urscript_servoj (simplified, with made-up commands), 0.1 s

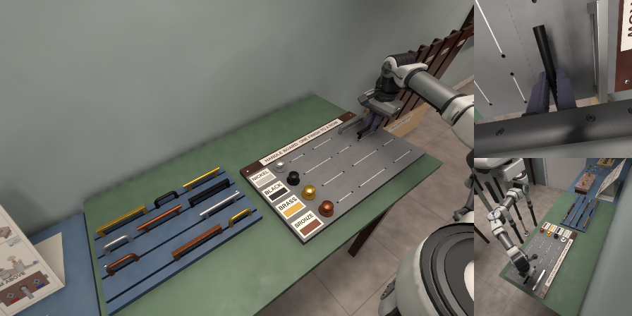R joints 84 89 -87 63 -91 91 -111, 638 -519 65, 2 0 -100, 100 0 2, 11. Torso joints 619. Base. Camera 310 203 613, 63 -32 -71, -53 -85 -8
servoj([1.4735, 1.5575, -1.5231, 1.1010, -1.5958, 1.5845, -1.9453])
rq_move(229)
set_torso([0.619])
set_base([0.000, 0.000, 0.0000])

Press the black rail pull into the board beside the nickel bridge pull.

servoj([1.4740, 1.5507, -1.5276, 1.1018, -1.5999, 1.5765, -1.9460])
rq_move(254)
set_base([0.000, 0.000, -0.0002])
